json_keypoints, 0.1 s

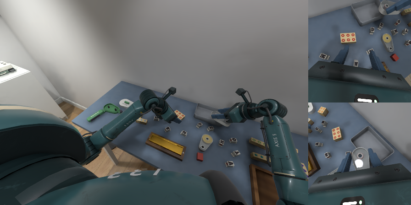R 592 -85 951, 31 60 -74, 89 -45 0, 51. L 478 105 953, 49 -41 -77, -63 -77 0, 62. Base. Camera 103 37 1399, 65 32 -69, 44 -90 0
{"right": {"points": [554.8, -157.3, 1039.3, 560.1, -69.3, 950.6, 623.1, -101.4, 950.7]}, "left": {"points": [419.0, 154.4, 1045.2, 452.2, 73.6, 953.2, 504.3, 137.2, 952.9]}, "base": [0.0, 0.0, 0.000]}

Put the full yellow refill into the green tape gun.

{"right": {"points": [554.8, -158.0, 1039.2, 564.5, -72.2, 950.5, 618.8, -99.8, 950.6]}, "left": {"points": [414.9, 105.6, 1043.8, 455.9, 28.6, 951.8, 501.5, 97.0, 951.5]}, "base": [-0.1, 0.1, 0.000]}
